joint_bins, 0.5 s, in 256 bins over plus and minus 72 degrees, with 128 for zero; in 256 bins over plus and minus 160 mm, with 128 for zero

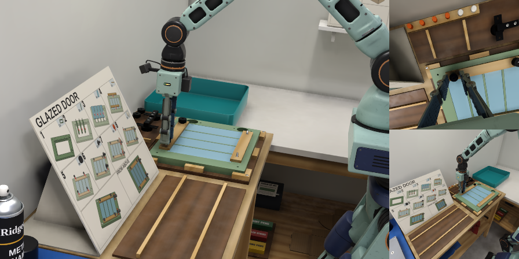R joints 0 43 4 91 -4 46 4, 576 29 908, 0 0 -100, 3 -100 0, 34. Torso joints 392. Base. Camera 198 1592 1534, 18 -92 -35, -97 -22 9

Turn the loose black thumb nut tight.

147 131 155 128 103 131 32 62 128 128 128 128
